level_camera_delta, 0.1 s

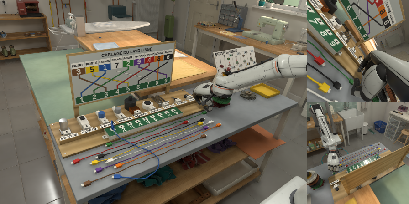R 326 672 1107, 24 92 29, -53 -13 84, 12, tips 24 42 154, 25 90 157, 9 62 105, -14 57 94, -31 56 85. Base. Camera 727, 3 51 86, 100 -6 0

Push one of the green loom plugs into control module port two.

R526520513505501494499t500499500i500500500m500500500r500501499l500500500 B500500500
